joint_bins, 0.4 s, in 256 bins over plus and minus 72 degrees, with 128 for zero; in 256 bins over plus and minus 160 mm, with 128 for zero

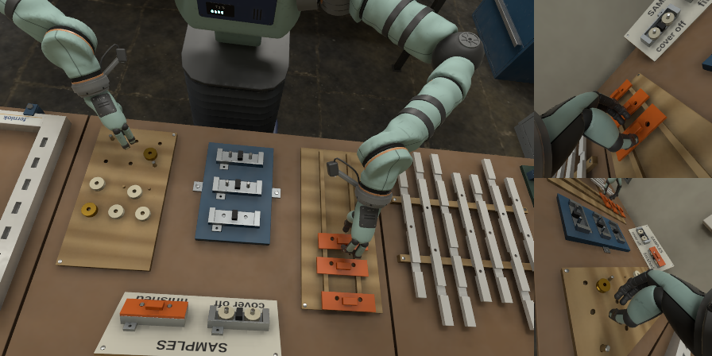R joints 117 92 -113 135 77 -42 58, 445 -215 59, -1 0 -100, 84 54 -1, 16, tips 13 25 104, 20 53 105, 5 54 106. L joints 84 72 -72 94 83 -68 72, 634 281 50, 0 -1 -100, -100 -3 0, 26, tips 12 -20 104, 20 -58 105, 5 -59 106. Torso joints 177. Camera 816 52 677, -44 8 -90, -5 99 11

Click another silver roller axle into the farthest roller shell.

123 146 124 129 134 137 99 50 128 128 128 128 128 128 128 128 128 128 128 128 127 128 128 128 83 128 128 128 128 128 128 128 128 128 128
